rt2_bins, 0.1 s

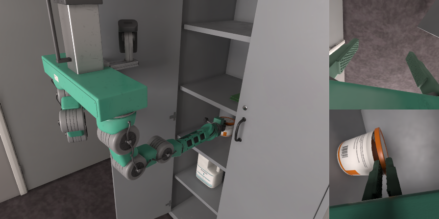R 808 -131 104, 95 25 -18, 17 4 98, 10. L 120 533 53, 0 0 -100, 0 -100 0, 104. Base. Camera -342 -902 864, 57 68 -46, 78 -63 3

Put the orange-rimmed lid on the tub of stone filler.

0 128 128 128 128 127 128 198 128 128 128 128 128 128 0 128 128 128
